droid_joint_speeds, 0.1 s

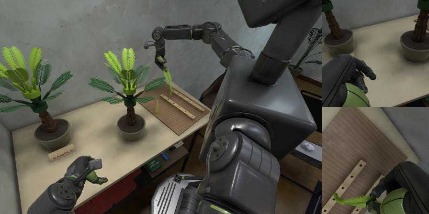R joints 106 59 -118 72 97 -92 34, 433 -453 260, -71 15 -69, 60 -40 -69, 0, tips 16 39 124, 18 51 125, 7 45 63, -10 43 56, -22 42 51. L joints 21 75 -34 111 105 -47 -4, 396 252 208, -23 -44 -87, -88 47 -1, 40, tips 15 -9 124, 15 -85 125, 7 -43 74, -10 -40 66, -21 -39 59. Torso joints 447. Base. Camera 143 423 745, 24 -71 -66, -92 -39 9

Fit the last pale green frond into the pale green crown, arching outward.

[0.62, 0.15, -0.07, 0.37, 0.35, -0.44, 1.08, 1.00, 0.000, 0.000, 0.000, 0.000, 0.000, 0.000, 0.000, 0.000, 0.000, 0.000, 0.000, 0.000, 0.000, 0.000, 0.000, 0.00, 0.00, 0.00, 0.00, 0.00, 0.00, 0.00, 0.58, 0.000, 0.000, 0.000, 0.000, 0.000, 0.000, 0.000, 0.000, 0.000, 0.000, 0.000, 0.000, 0.000, 0.000, 0.000, 0.000, 0.000, 0.000, 0.00]
